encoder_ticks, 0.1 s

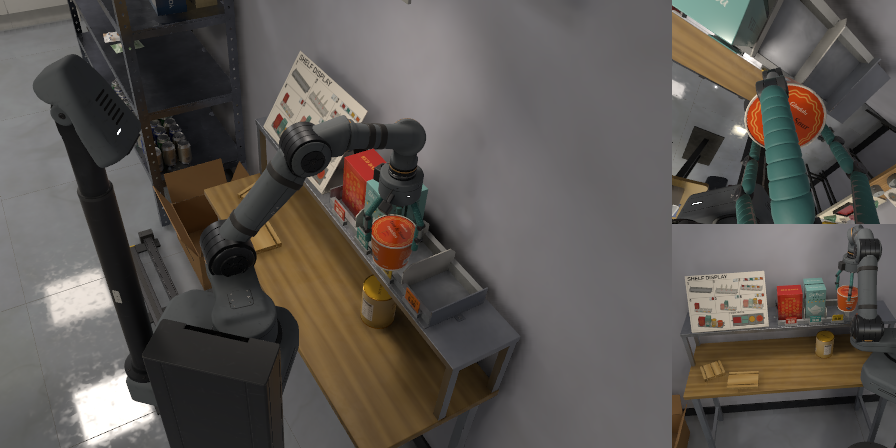R joints -31 86 31 73 -27 90 -110, 434 -256 448, 0 0 -100, 48 -87 0, 117. Torso joints 943. Base. Camera -682 -331 1512, 72 14 -68, 23 -97 4
1690,3028,2406,2876,1746,3075,793,117,943,0,0,2048

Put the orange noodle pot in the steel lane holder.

1819,2938,2439,2796,1717,3136,712,116,943,0,0,2048
